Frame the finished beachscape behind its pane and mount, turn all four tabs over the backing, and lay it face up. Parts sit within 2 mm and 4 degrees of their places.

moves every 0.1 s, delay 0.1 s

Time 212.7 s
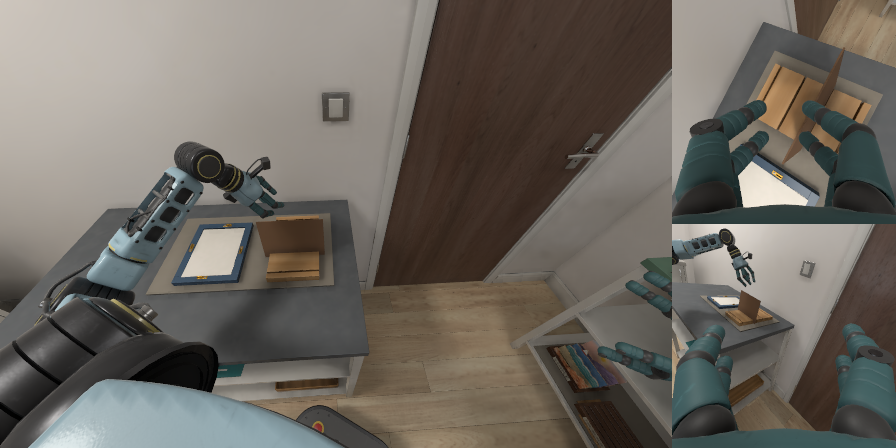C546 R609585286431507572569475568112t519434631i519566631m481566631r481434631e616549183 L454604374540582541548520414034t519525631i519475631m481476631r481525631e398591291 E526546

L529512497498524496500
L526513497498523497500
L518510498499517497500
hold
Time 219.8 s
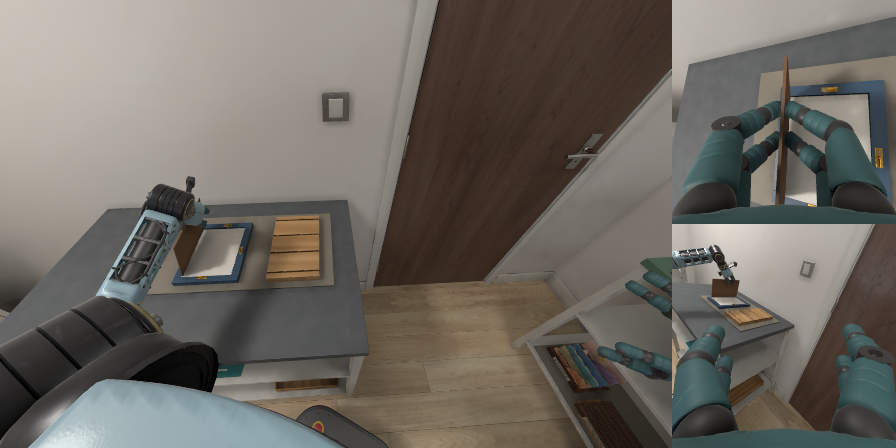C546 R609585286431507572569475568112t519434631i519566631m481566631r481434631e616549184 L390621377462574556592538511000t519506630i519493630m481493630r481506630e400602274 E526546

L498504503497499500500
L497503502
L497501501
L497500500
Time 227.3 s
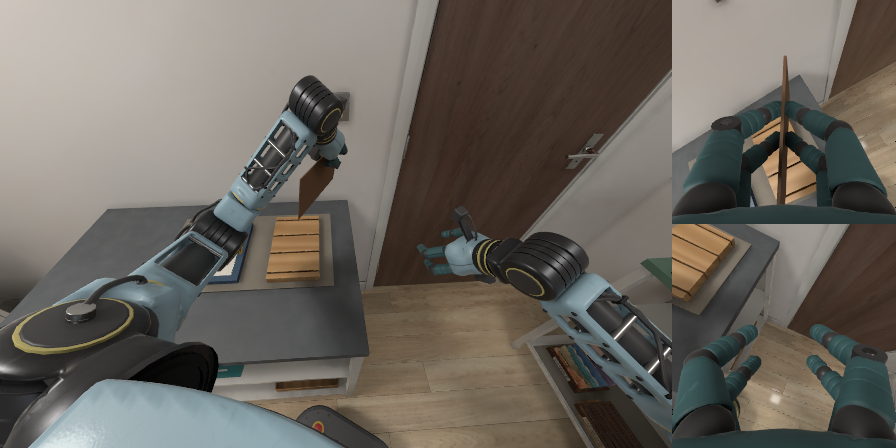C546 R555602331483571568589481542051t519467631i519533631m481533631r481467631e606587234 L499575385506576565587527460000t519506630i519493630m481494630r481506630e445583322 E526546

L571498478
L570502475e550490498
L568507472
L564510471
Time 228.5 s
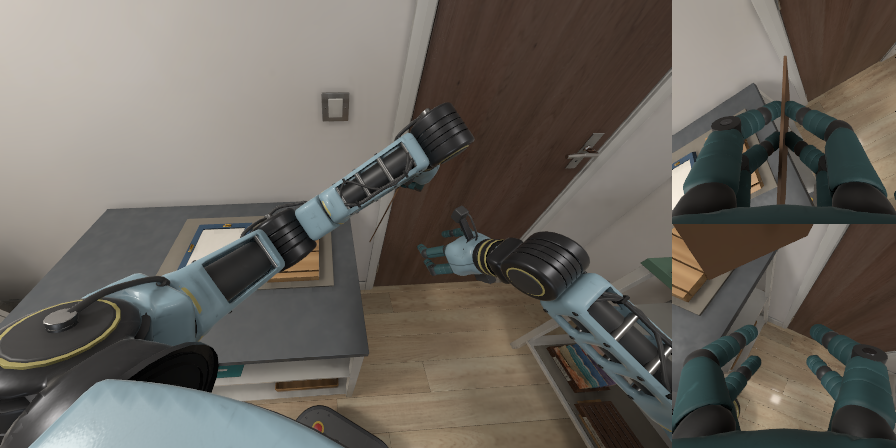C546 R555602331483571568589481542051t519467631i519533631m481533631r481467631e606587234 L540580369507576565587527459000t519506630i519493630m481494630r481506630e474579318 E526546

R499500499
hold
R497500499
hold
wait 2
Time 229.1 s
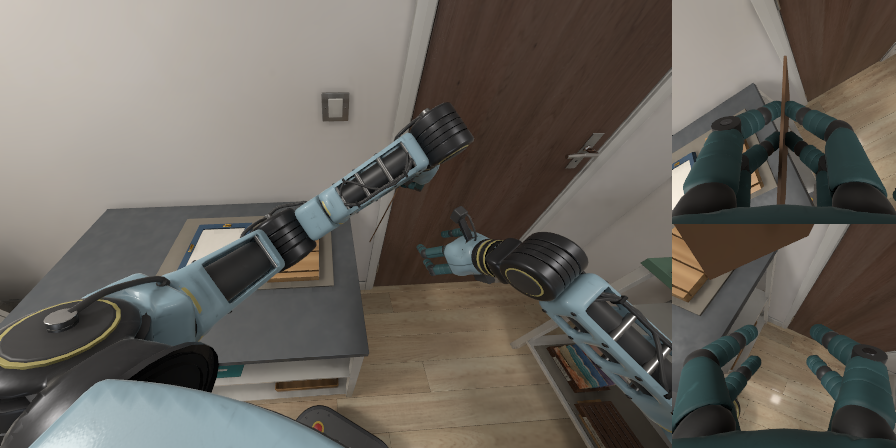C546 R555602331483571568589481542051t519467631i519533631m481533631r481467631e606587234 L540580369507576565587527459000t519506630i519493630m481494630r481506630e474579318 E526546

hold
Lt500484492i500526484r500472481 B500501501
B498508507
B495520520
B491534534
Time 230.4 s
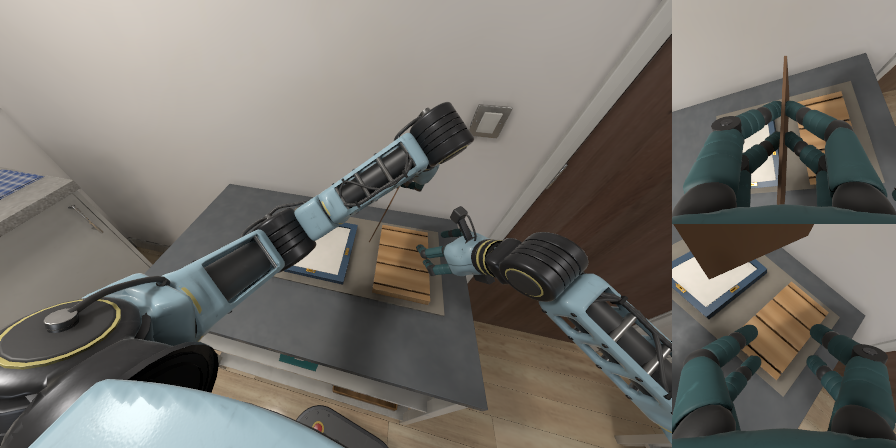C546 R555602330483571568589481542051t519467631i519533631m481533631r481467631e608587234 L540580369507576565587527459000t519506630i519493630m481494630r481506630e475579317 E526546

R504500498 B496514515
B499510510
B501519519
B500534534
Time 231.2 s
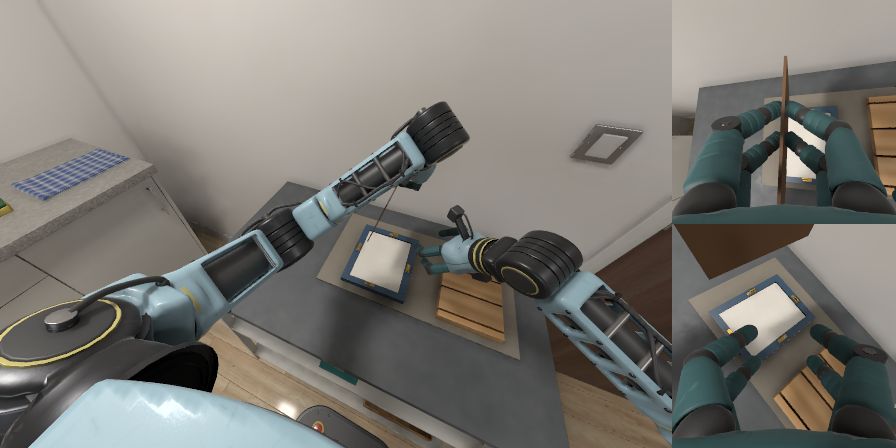C546 R555602330484572568588480542051t519467631i519533631m481533631r481467631e609587232 L540580368507576564588526459000t519506630i519493630m481494630r481506630e477579315 E526546

hold
hold
hold
hold
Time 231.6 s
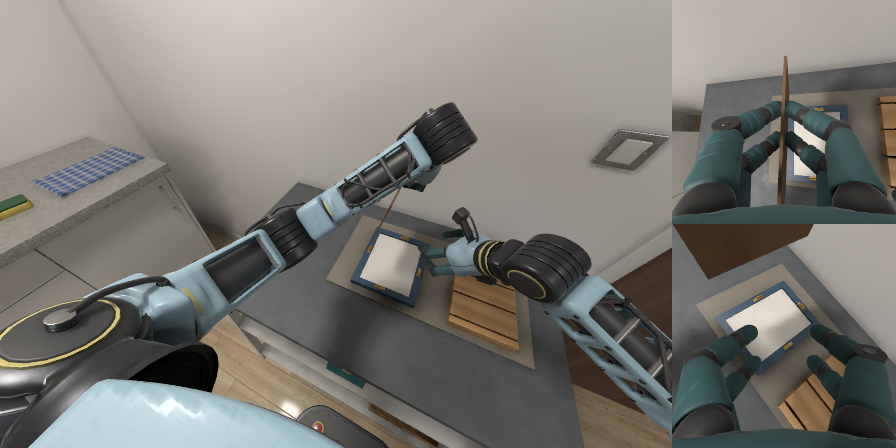C546 R554602331483571569589481542051t519467631i519533631m481533631r481467631e604587235 L540579369506576565587528459000t519506630i519493630m481494630r481506630e472579319 E526546

hold
hold
hold
hold
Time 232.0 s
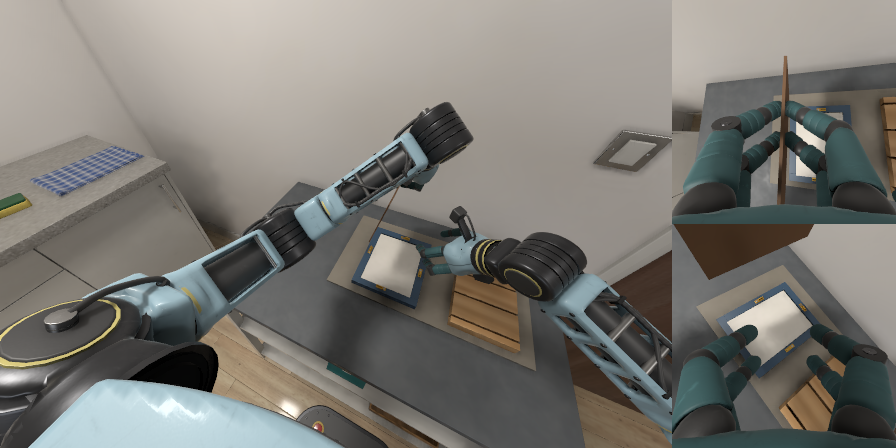C546 R555602331483571568589480542051t519467631i519533631m481533631r481467631e607587234 L540580369507576565587527459000t519506630i519493630m481494630r481506630e474579317 E526546

hold
hold
hold
hold
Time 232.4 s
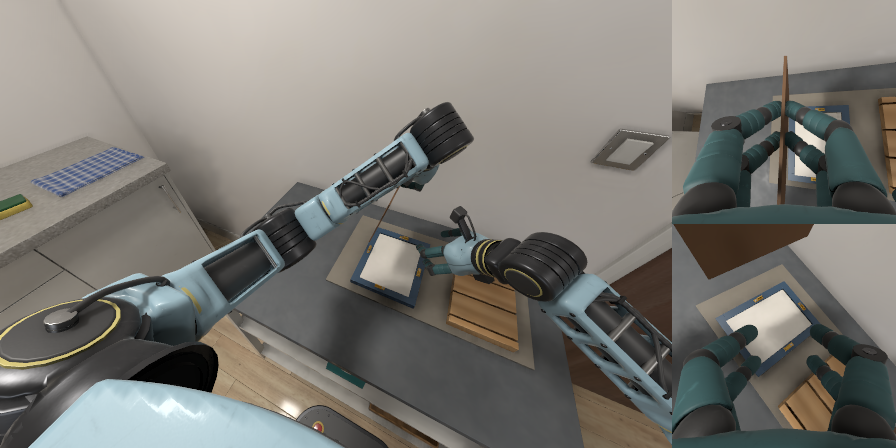C546 R555602331483571568589480542051t519467631i519533631m481533631r481467631e606587234 L540580369507576565587527459000t519506630i519493630m481494630r481506630e474579318 E526546

hold
R500500499 L499500499
R499505499e500506501 L499505499e501505500
R499513499e500514501 L499513499e501513500
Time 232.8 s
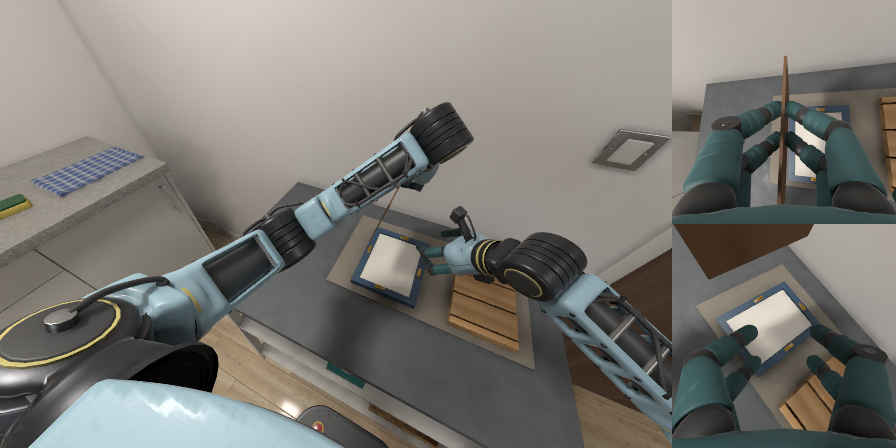C546 R555602331483571568589480542051t519467631i519533631m481533631r481467631e606587234 L540580369507576565587527459000t519506630i519493630m481494630r481506630e474579318 E526546

R499522499e499523501 L499522499e501522500
R499530499e499528499 L499530499e500528499
R499532499e499529499 L499531499e499530499
R499532499e499529499 L499531499e499530499
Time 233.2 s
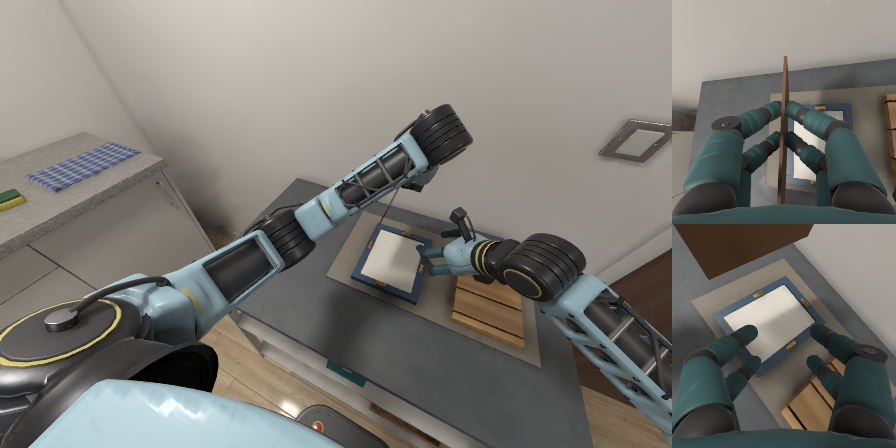C546 R555603331483571568589480542051t519467631i519533631m481533631r481467631e606586234 L540581369507576565587527459000t519506630i519493630m481494630r481506630e474578318 E526546

R499529499e499528500 L499528499e500528500
R499527499e500528501 L499527499e501527500
R499527499e500528501 L499528499e501528500
R499528500e500529501 L499528499e501528500
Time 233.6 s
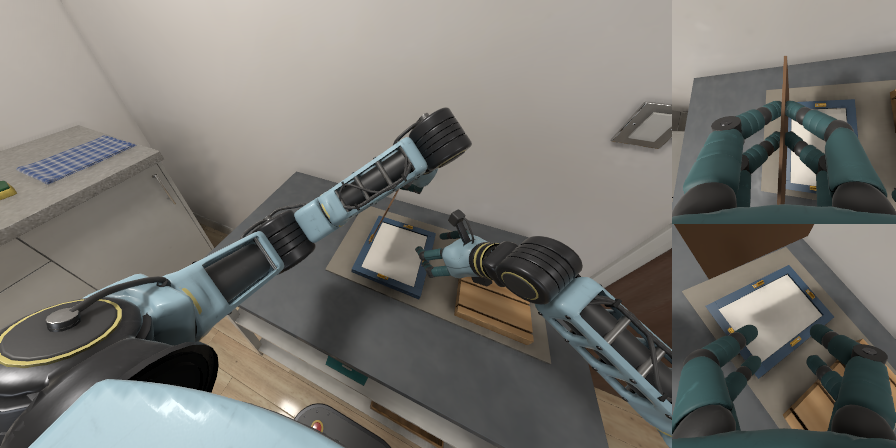C546 R555603331483571568589480542051t519467631i519533631m481533631r481467631e606586234 L540581369507576565587527459000t519506630i519493630m481494630r481506630e473579318 E526546

R499527500e499529501 L499527499e501528500
R499525499e500527502 L499524499e501526501
R499518499e500524503 L499518499e502522501
R499511499
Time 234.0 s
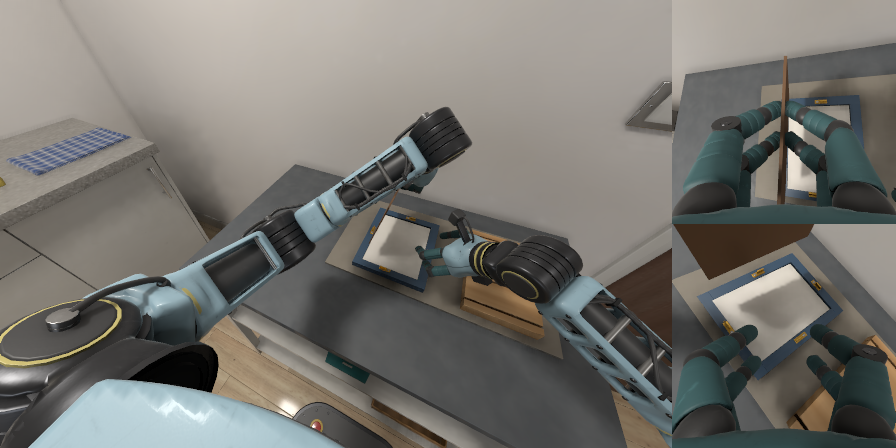C546 R555603331483571568589480542051t519467631i519533631m481533631r481467631e606586234 L540581369507576565587527459000t519506630i519493630m481494630r481506630e473579317 E526546

L499504499
hold
R499500499
hold
hold
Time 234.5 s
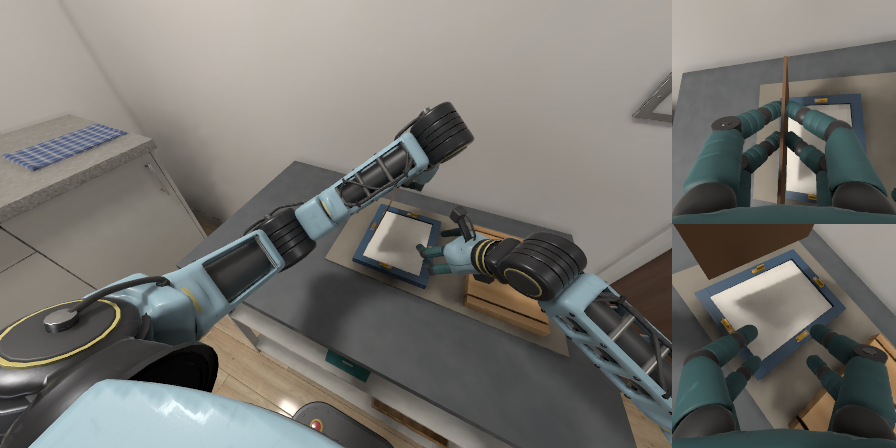C546 R555602331483571568589480542051t519467631i519533631m481533631r481467631e606587234 L540580369507576565587527459000t519506630i519493630m481494630r481506630e474579318 E526546

R492509507
R484518514
R478526520
R476528522
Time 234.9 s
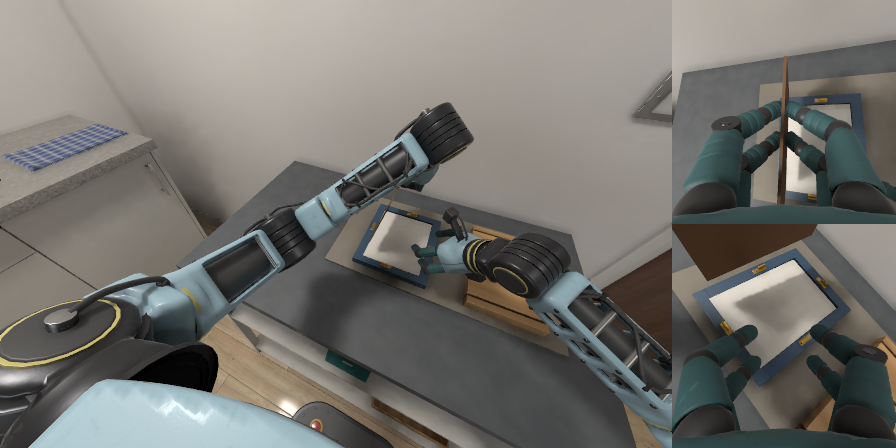C546 R552605334483571568589481542051t519467631i519533631m481533631r481467631e604588236 L540580369507576565587527459000t519506630i519493630m481494630r481506630e474579318 E526546

R479527518
R484524513
R491520507
R496516503
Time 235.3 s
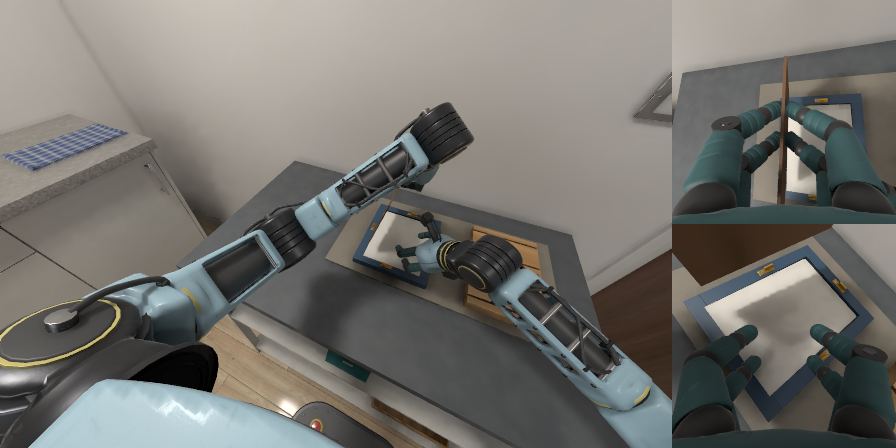C546 R546614340483571568589480542051t519467631i519533631m481533631r481467631e598593241 L540580369507576565587527459000t519506630i519493630m481494630r481506630e474579318 E526546

R499511500 L499499499
hold
hold
hold
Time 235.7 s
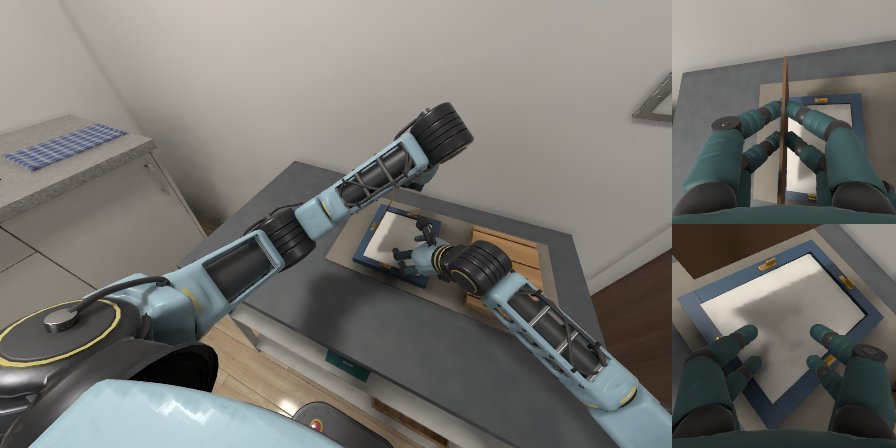C546 R545617340483571568589481542051t519467631i519533631m481533631r481468631e597594241 L540580369507576565587527459000t519506630i519493630m481494630r481506630e474579318 E526546

hold
R501501501
R501500501
R501500502
R502500503r500499501
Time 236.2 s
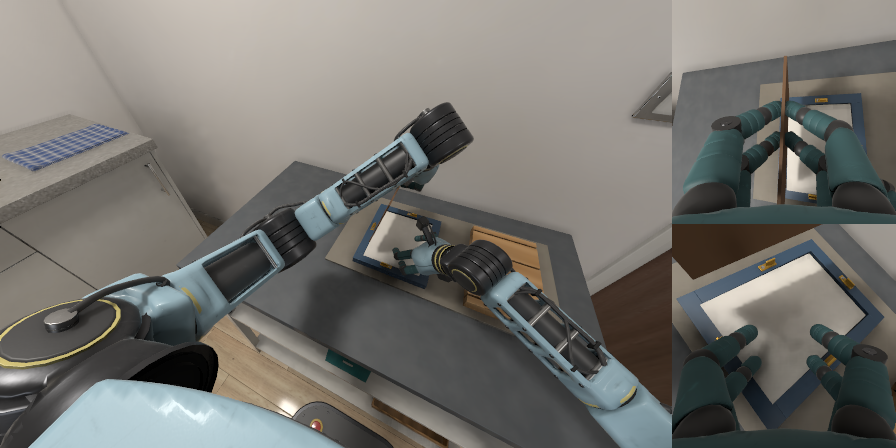C546 R546617340483571568589481542051t519467631i519533631m481533631r481467631e597594241 L540580369507576565587527459000t519506630i519493630m481494630r481506630e474579318 E526546

R502500504
R502500504
R501500504 Lt500483491i500525485m500530478r500472480
R501500503
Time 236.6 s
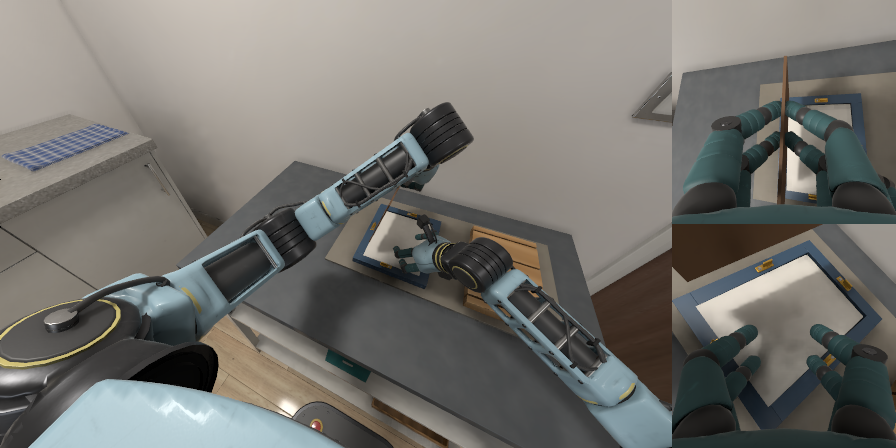C546 R546617342483571568589481542051t519467631i519533631m481533631r481466631e597593242 L540580369507576565587527459000t519506630i519493630m481494630r481506630e474579318 E526546

R500498502r500501500
R501494500
R503485495
R505477490e510491498
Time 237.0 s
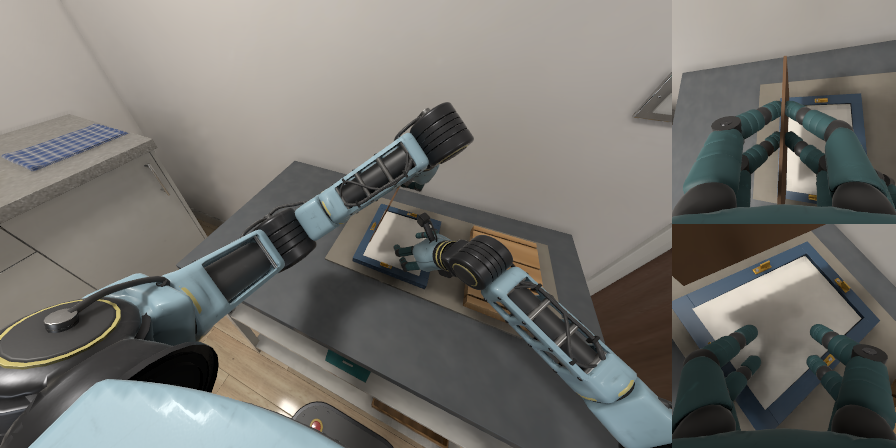C546 R547616342483571568589481542051t519467631i519533631m481533631r481466631e597593242 L540580369507576565587527459000t519506630i519493630m481494630r481506630e474579318 E526546

R504479490e510491498
hold
hold
hold
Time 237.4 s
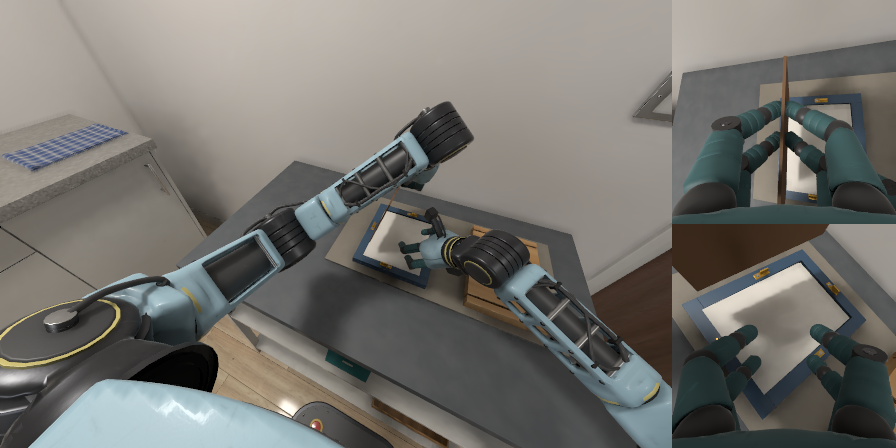C546 R548610340483571568589480542051t519467631i519533631m481533631r481467631e599590241 L540579369507576565587527459000t519506630i519493630m481494630r481506630e474579318 E526546

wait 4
R500499499
hold
hold
R492503494
R484508489
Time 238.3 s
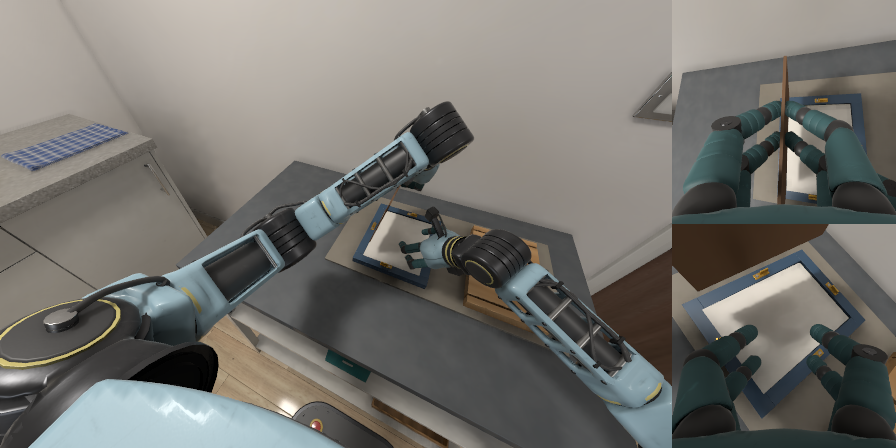C546 R548610340483571568589480542051t519467631i519533631m481533631r481467631e600590241 L540579369507576565587527459000t519506630i519493630m481494630r481506630e474579318 E526546

R479512487
R480513488500500501500
R486513492
R493513496
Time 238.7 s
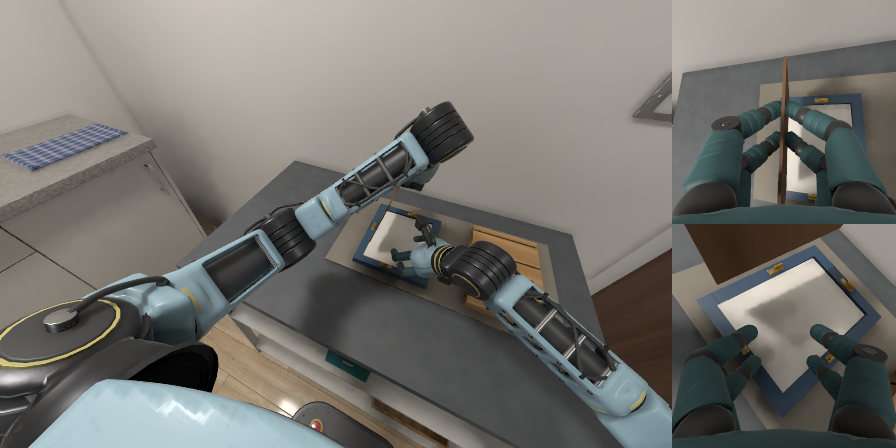C546 R543613336483571569589481542051t519467631i519533631m481533631r481467631e598593241 L540579369507576565587527459000t519506630i519493630m481494630r481506630e474579318 E526546

R498509499
R501505502
R502502504
R502500505
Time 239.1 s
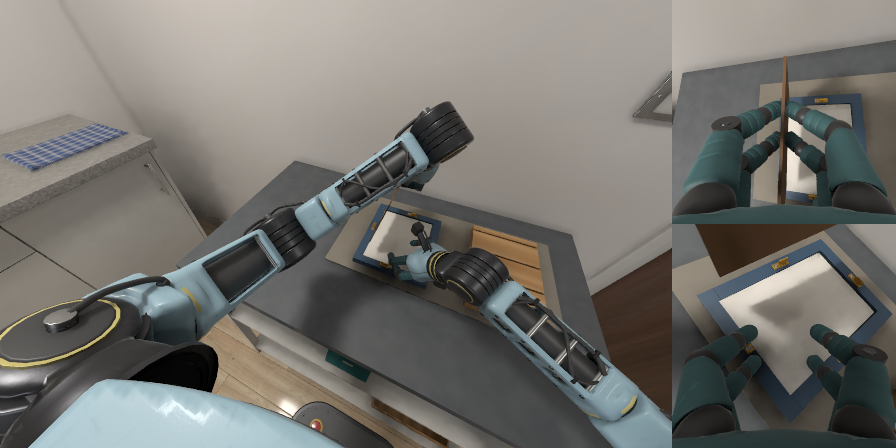C546 R542616336483571568589481542051t519467631i519533631m481533631r481467631e597594240 L540579369507576565587527459000t519506630i519493630m481494630r481506630e474579318 E526546

R502499505
R502499504
R502499504
R502499504
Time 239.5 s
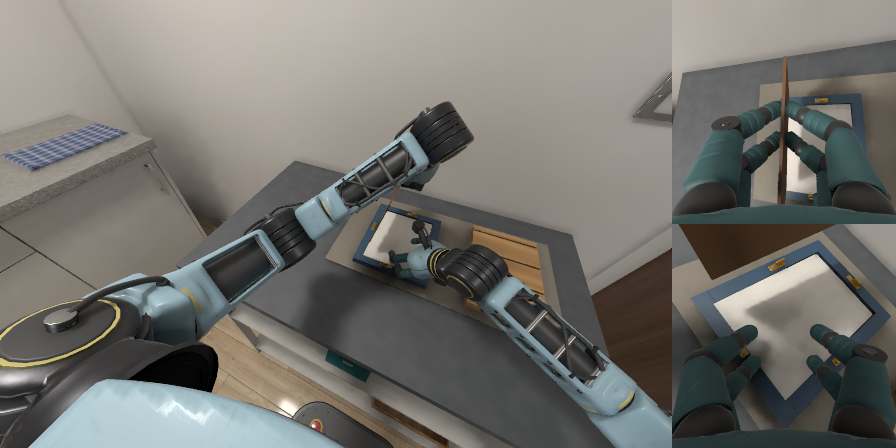C546 R543617338483571568589481542051t519467631i519533631m481533631r481467631e597594240 L540579369507576565587527459000t519506630i519493630m481494630r481506630e474579318 E526546

hold
hold
R500497500
R500492498
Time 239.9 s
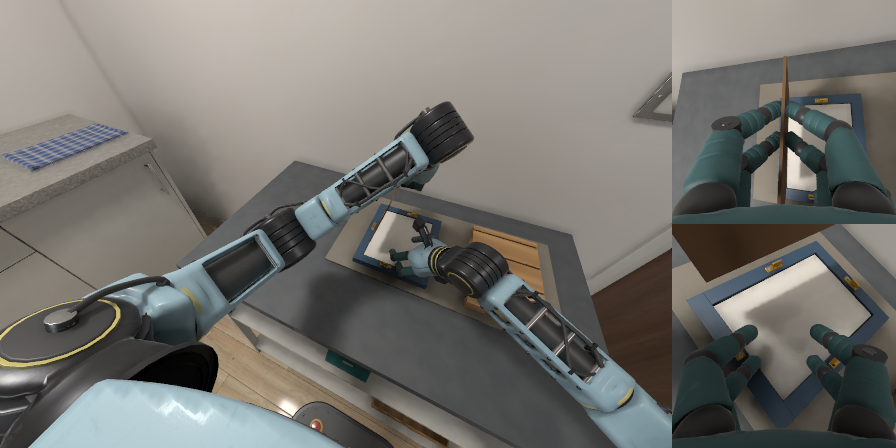C546 R543616339483571568589481542051t519467631i519533631m481533631r481467631e597594241 L540579369507576565587527459000t519506630i519493630m481494630r481506630e474579318 E526546

R505484493
R510477487
R510480488
hold
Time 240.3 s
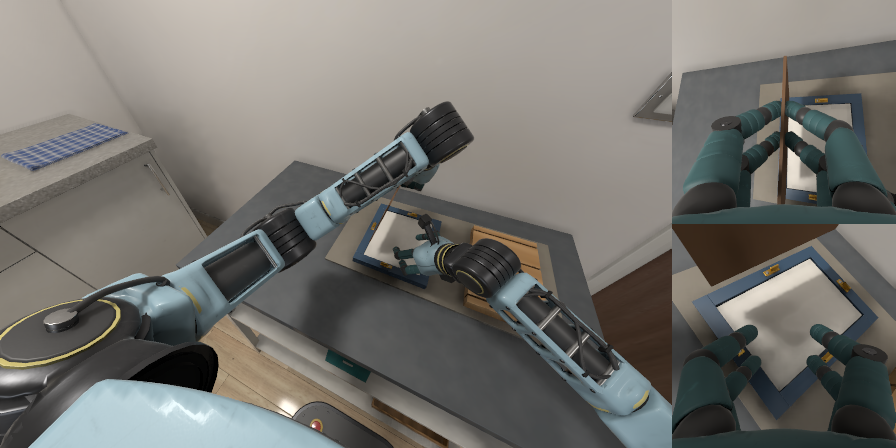C546 R546611336483571569589481542051t519467631i519533631m481533631r481467631e599592240 L540579369507576565587527459000t519506630i519493630m481494630r481506630e474579318 E526546

hold
hold
hold
hold
R515496487e514493485 L500508498500501501500
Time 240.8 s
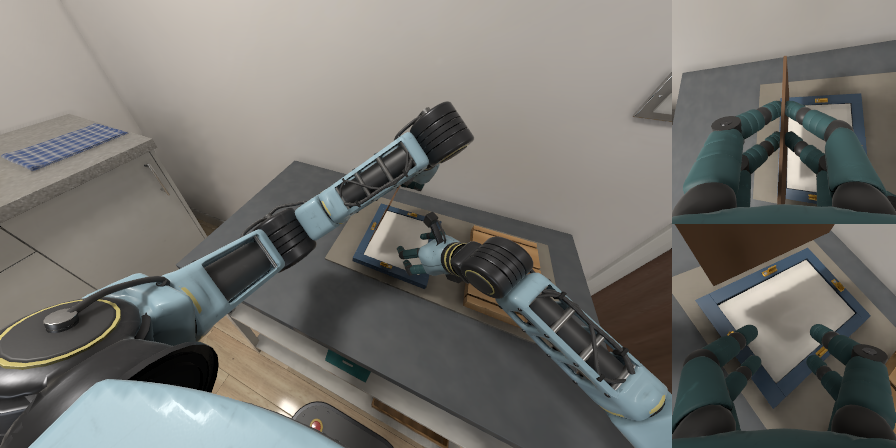C546 R546610336483571568589481542051t519467631i519533631m481533631r481467631e600592239 L540579369507576565587527459000t519506630i519493630m481494630r481506630e474579318 E526546

R531492474 L500517497501502501500
R544489464 L501524496501502502500
R548488460 L502525496501502502500
R548488460 L501522497501501502500
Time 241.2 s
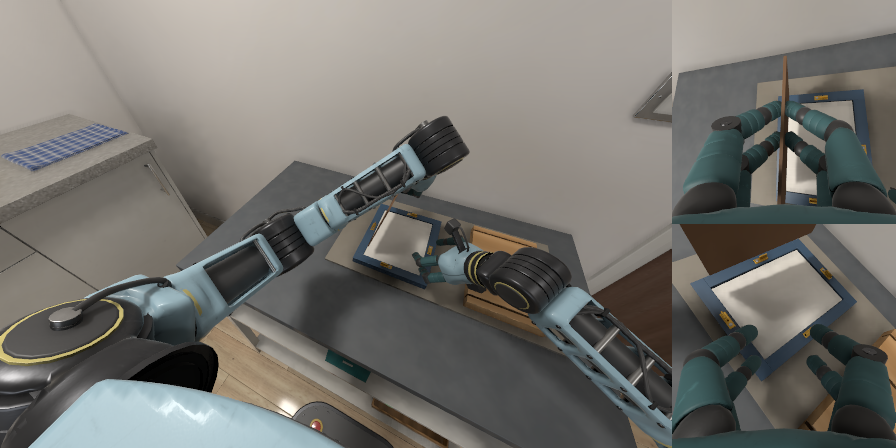C546 R556608328483571569589481542051t519467631i519533631m481533631r481467631e606589232 L540585368507576565586529458000t519506630i519493630m481494630r481506630e473582317 E526546

R548488460500500499500 L500518498501500502500
R548488460 L498514500501498502500
R549487460 L498511500501497502500
R549487460 L497508499501497502500
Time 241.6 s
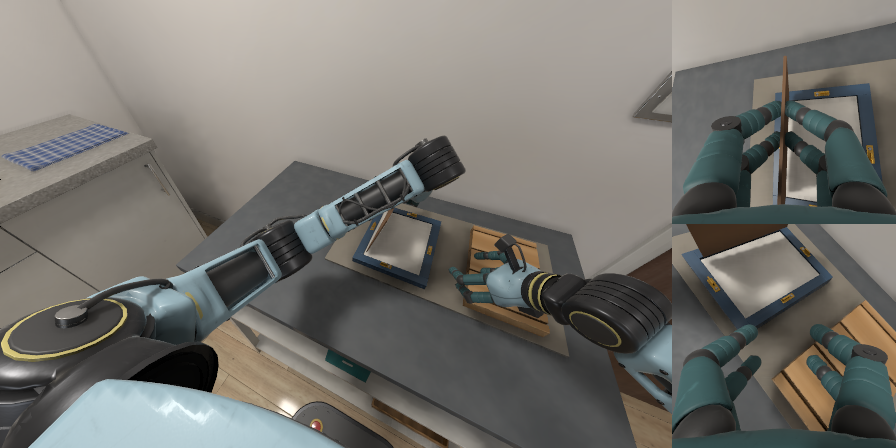C546 R571604316483570569589481542051t519467631i519533631m481533631r481467631e614582214 L540591368505575566586531459000t519506630i519493630m481494630r481506630e472585316 E526546

R546487462 L498505498501497503500
R533491472 L498503497501498503500
R518494484 L499503497500498503500
L499504499499499503500
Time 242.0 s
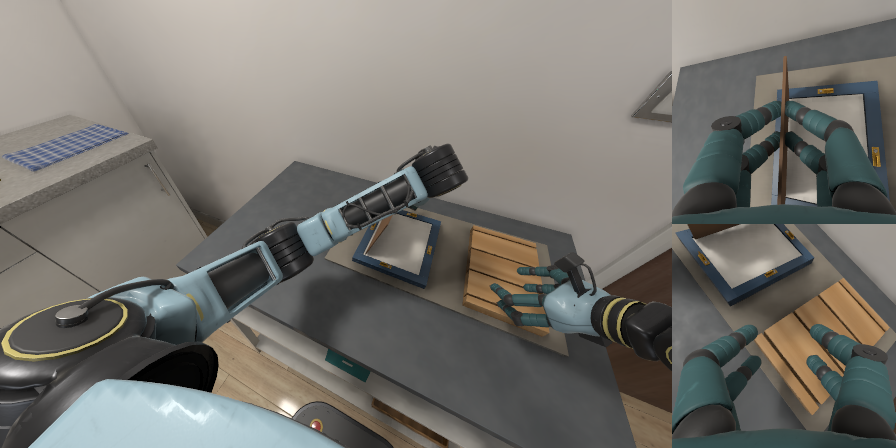C546 R585601305483570569589480542051t519467631i519533631m481533631r481467631e618567196 L540593368500574567586534462000t519506630i519493630m481494630r481506630e472585316 E526546

L500505502497499503500
L500504503
L499502502
L497501502499499500500
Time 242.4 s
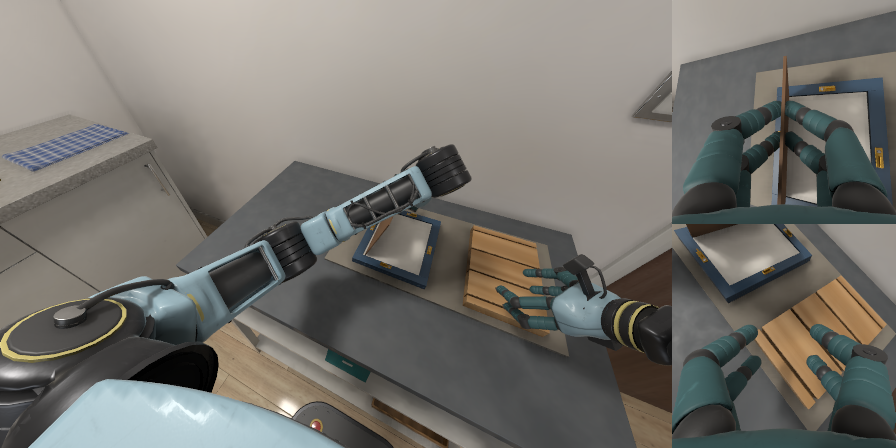C546 R586600304483571569589480542051t519467631i519533631m481533631r481467631e618564193 L540595369497576565585536462000t519506630i519493630m481494630r481506630e474584315 E526546

L496500502
hold
hold
hold
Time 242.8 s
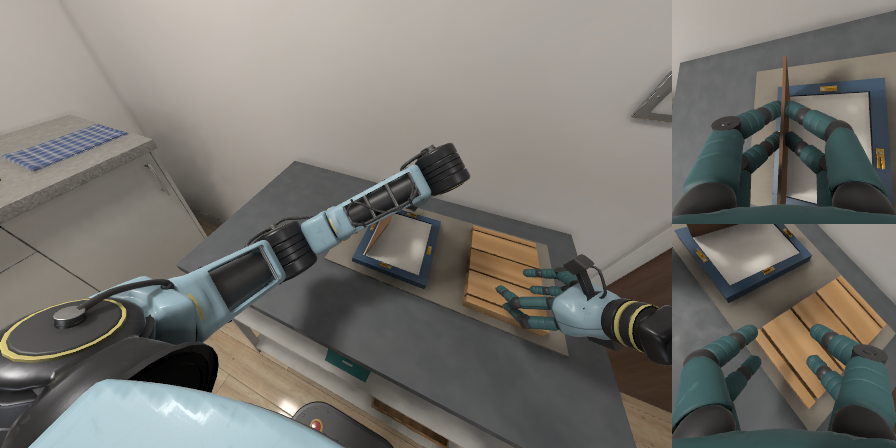C546 R586600304483571569589480542051t519467631i519533631m481533631r481467631e618564193 L540595369497576565586536462000t519506630i519493630m481494630r481506630e474584315 E526546

hold
hold
R498500500
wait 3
L500500499t500487494i500519490m500524485r500478487
L501500498501500501500t500496498i500507497m500509496r500492496
L502500498501500502500t500501500i500499500m500499500r500501500
L503501497501500502500t500503500i500497500m500497500r500503500
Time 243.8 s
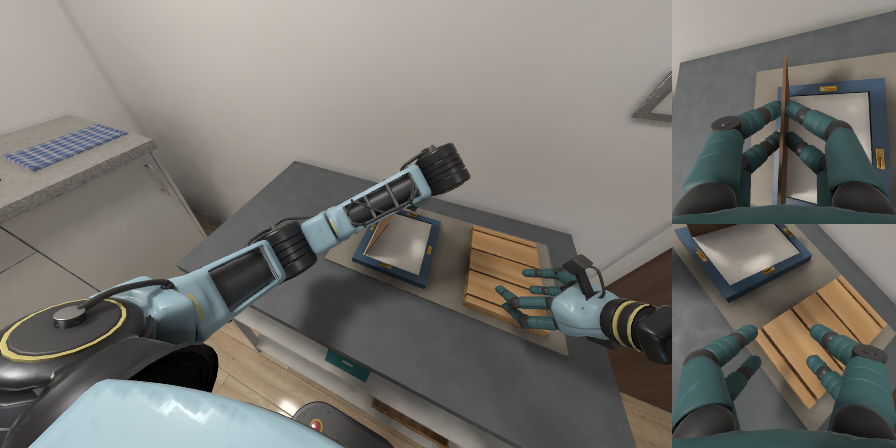C546 R586600304483571569589480542051t519467631i519533631m481533631r481467631e618565194 L540595369496576565585536462000t519507631i519493630m481493630r481507630e475584315 E526546

L507501496t500505500i500495500m500495500r500505500
L511501493500500499500t500517500i500482500m500482500r500518500
L518500490499500497500t500524500i500475500m500475500r500525500
L524502487t500520500i500480500m500479500r500520500
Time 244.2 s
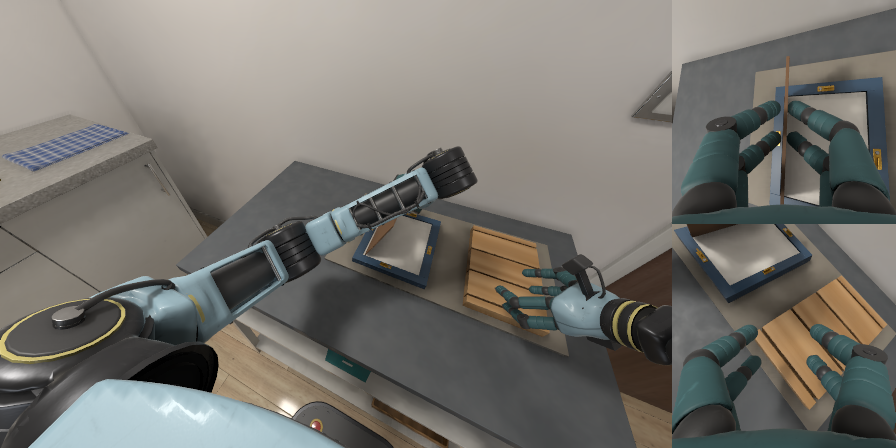C546 R586600304483571569589480542051t519467631i519533631m481533631r481467631e618565193 L542595368495576565585537463012t519514631i519486631m481487631r481514631e477583314 E526546

L527508486499500497500m500488500r500512500e518494491
L526517486
L522527488i500498500
L518534490
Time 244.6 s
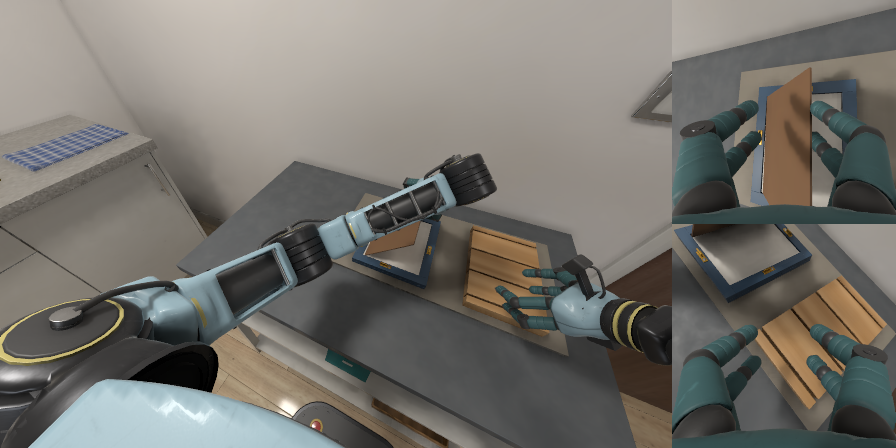C546 R586601304483571569589480542051t519467631i519533631m481533631r481467631e618565194 L552599363497577564586535463051t519534631i519467631m481467631r481534631e483582311 E526546

L514538492
L510538493
L507531495
L504524496
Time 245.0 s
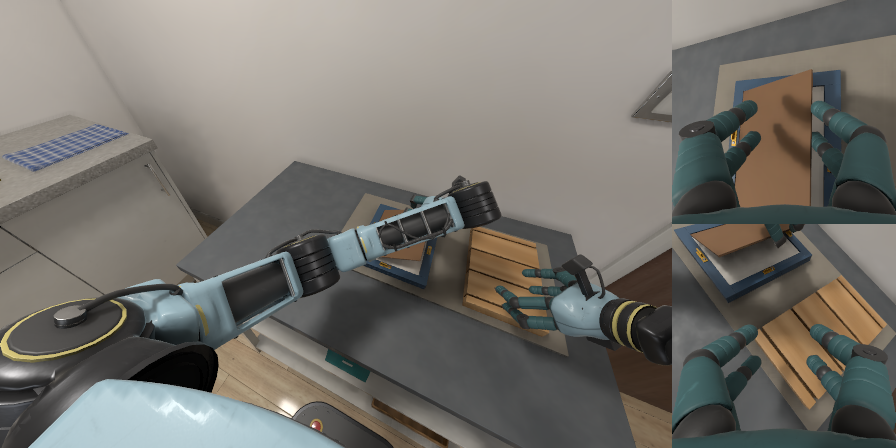C546 R586601304483571569589480542051t519467631i519533631m481533631r481467631e618565194 L556609361497577564586534463051t519534631i519466631m481467631r481534631e485584308 E526546

L505514496
L506507495
L508502494
L509499494
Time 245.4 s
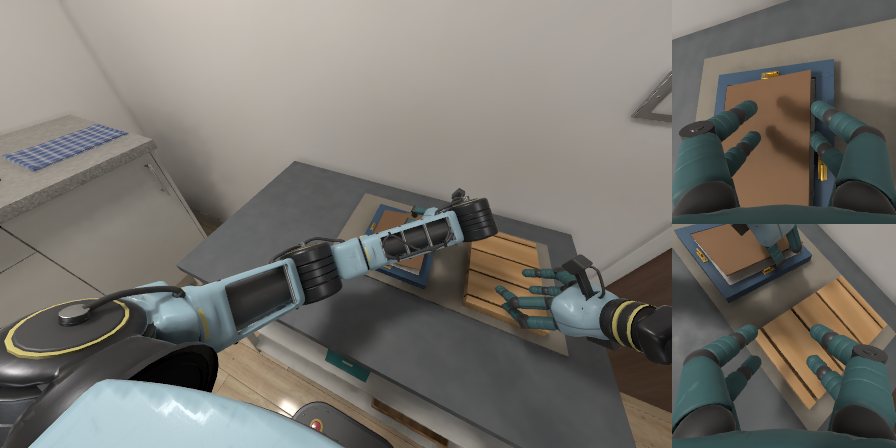C546 R586601304483571569589480542051t519467631i519533631m481533631r481467631e618565193 L559616360497577564586534463051t519534631i519466631m481467631r481534631e487586305 E526546

L507497496
L505493497
L501483499
L498474500
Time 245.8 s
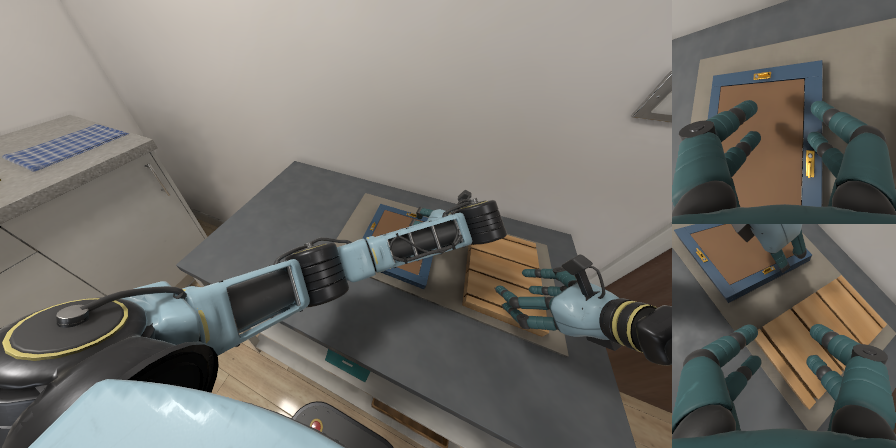C546 R586601304483571569589480542051t519467631i519533631m481533631r481467631e618565194 L561615359497577564586534463051t519534631i519466631m481467631r481534631e489584304 E526546

L497477500
L497486500
hold
hold
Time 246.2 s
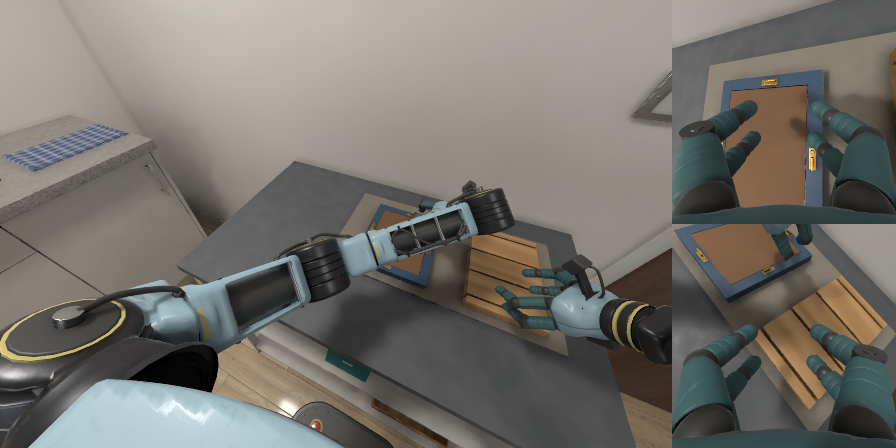C546 R586601304483571569589480542051t519467631i519533631m481533631r481467631e618565194 L561609359498577564586534462051t519534631i519466631m481467631r481534631e490582305 E526546

hold
hold
R494499514 L489494496500508498500t500499500i500501500r500499500e481510511
R489499529e499529536 L479489492499516496500
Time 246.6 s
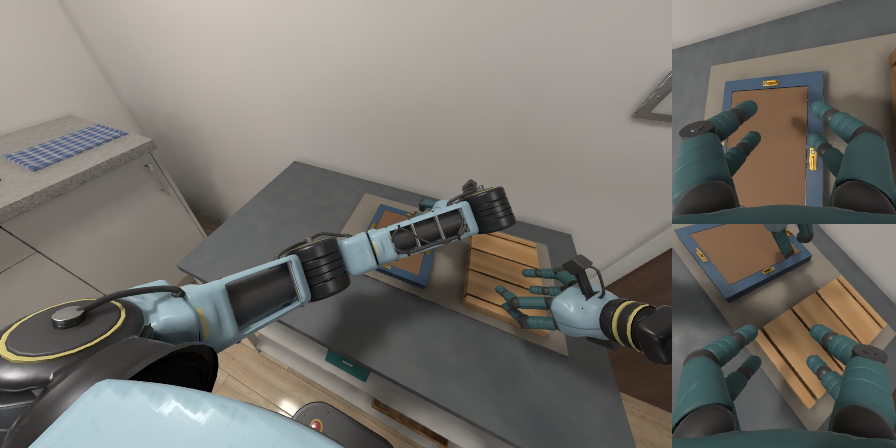C546 R586601304483571569589480542051t519467631i519533631m481533631r481467631e618565194 L561608359498577564586534462051t519534631i519466631m481467631r481534631e490582305 E526546

R484500542500499500500 L469486490499522495500
R482499547 L465487489499524495500
R482499547 L463487488499525495500r500499500
R483499546 L463488486499525495500
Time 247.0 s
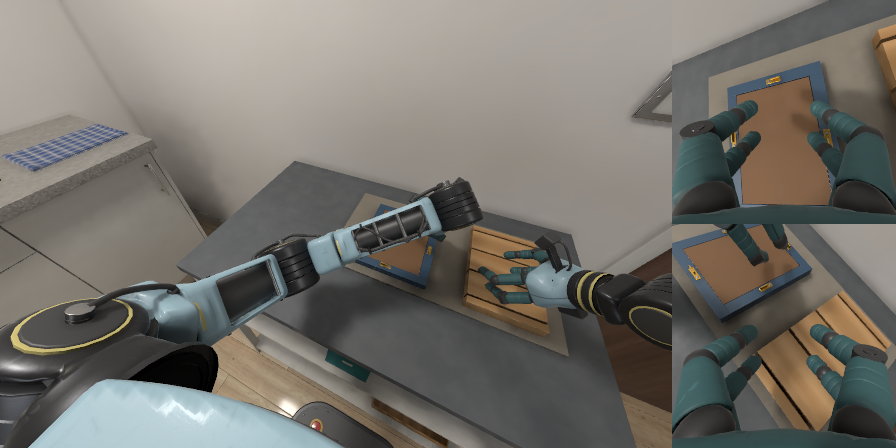C546 R581601319482571568588481543051t519467631i519533631m481533631r481467631e616577211 L552604355520577561575528441050t519533631i519467631m481467631r481534631e471592311 E526546

R483499546 L462490486499525495500
R482499546 L461491486499525495500
R482499546 L460494486499525495500
R483499545 L459495486499525495500
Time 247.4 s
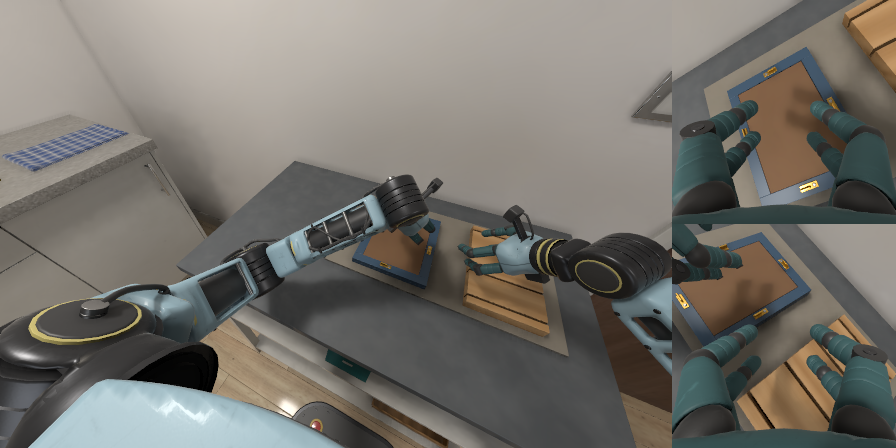C546 R576601334482571568588481543051t519467631i519533631m481533631r481467631e611582227 L541601351540575552557524422050t519533631i519467631m481467631r481533631e453598312 E526546

R484499543 L458497486500525495500e435505494
R485499541 L458498485500526495500
R487499537 L457500485499525495500
R488499532 L459501485499524495500
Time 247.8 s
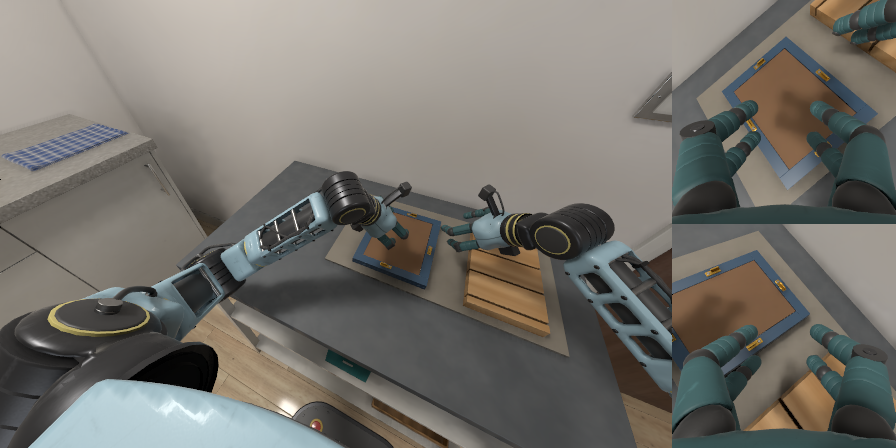C546 R572601346482571568588481543051t519467631i519533631m481533631r481467631e607583238 L530600347555573541538522410050t519533631i519467631m481467631r481533631e437599311 E526546

R492499522 L470501489499517496500
hold
hold
hold
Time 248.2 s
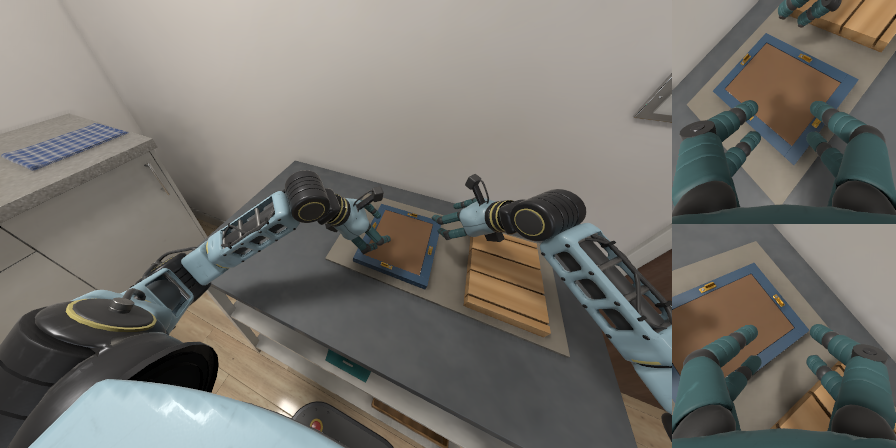C546 R570600353483571568588480543051t519467631i519533631m481533631r481467631e603582245 L521600344565570529522520404050t519533631i519467631m481467631r481533631e422597306 E526546

hold
hold
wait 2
R501499498
hold
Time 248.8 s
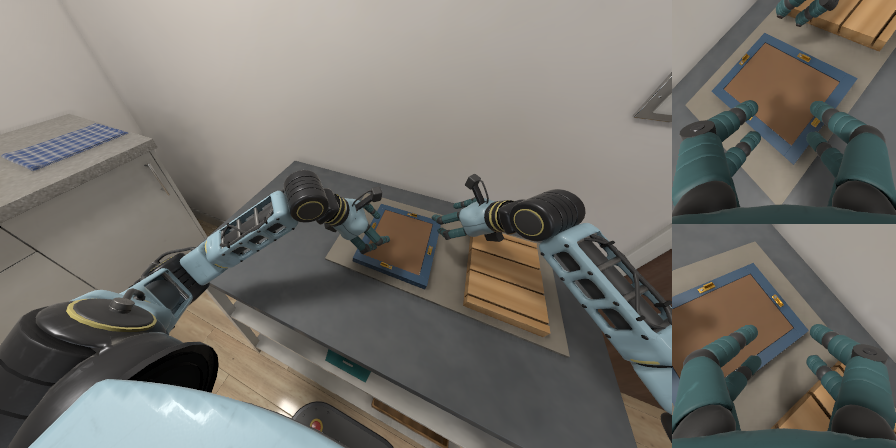C546 R570600353483571569588480543051t519467631i519533631m481533631r481467631e602582246 L521600344565571529522519404050t519533631i519467631m481467631r481533631e421597306 E526546

hold
hold
hold
R495515511 L507510495
R489530523 L515521491500501500500
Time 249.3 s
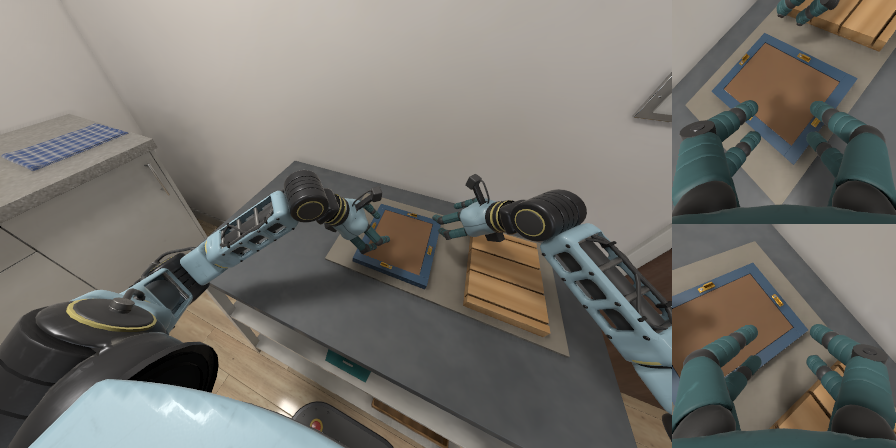C546 R570600353483571569588480543051t519467631i519533631m481533631r481467631e602583246 L521600344565571529522519404050t519533631i519467631m481467631r481533631e421598306 E526546

R486540530e477507521 L521530488
R487539528 L522533488
R491532518 L516531490
R495525508 L509527493
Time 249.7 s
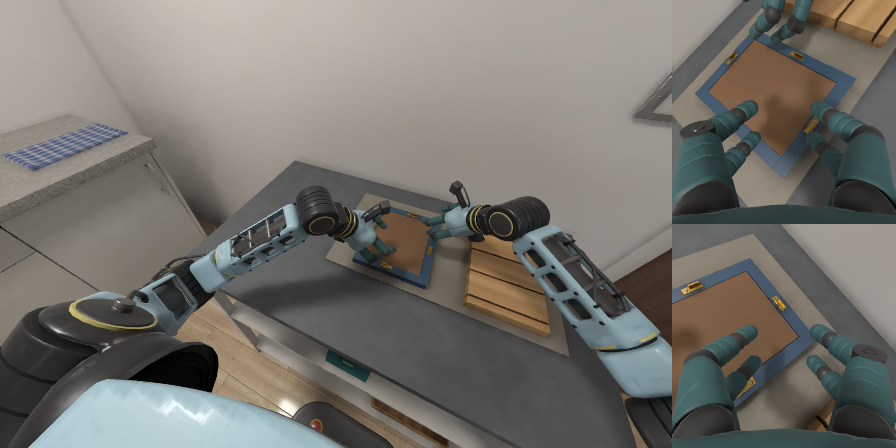C546 R566612362482571568588481543051t519467631i519533631m481533631r481467631e595585252 L527610340565571528521519404050t519533631i519467631m481467631r481533631e425602303 E526546

R498515502 L503519498
L500511504
L501505510
L504502514
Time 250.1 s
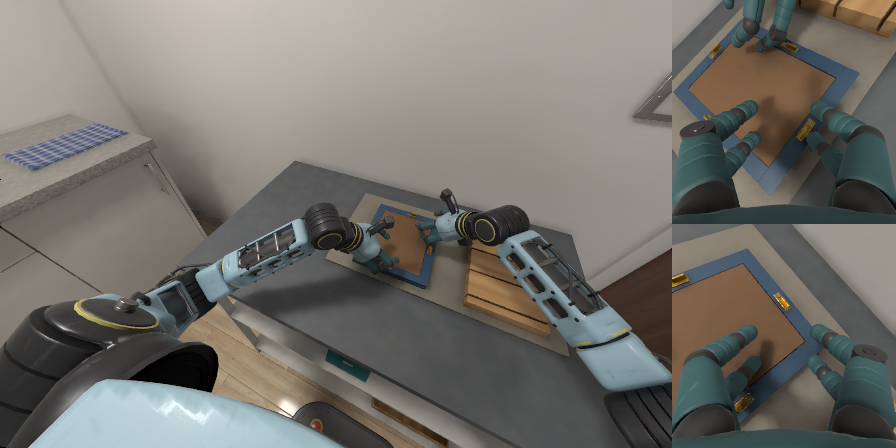C546 R566617364483571569588480543051t519467631i519533631m481533631r481467631e594586252 L529616341565571528521519404050t519533631i519467631m481467631r481533631e425603302 E526546

L509500514
L512499512
L513499508501500500500
Rr500497500 L512499504r500497500
